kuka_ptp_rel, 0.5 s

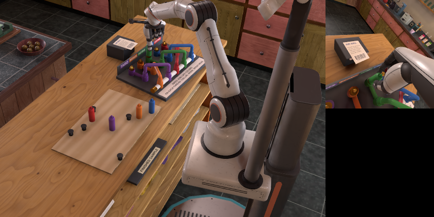R joints 50 40 80 -40 33 40, 522 -613 119, 0 -1 -100, 26 -97 1, 10, tips 18 44 177, 23 88 178, 9 63 98, -14 59 88, -31 58 79. Torso joints 575. Base. Camera 84 1125 1234, 15 -74 -65, -97 -23 5

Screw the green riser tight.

GRIP(6.6)
SET_thumb({thumb_x -19.2, thumb_y 4.8, thumb_z -0.6})
SET_index({index_x 17.1, index_y -4.8, index_z -0.8})
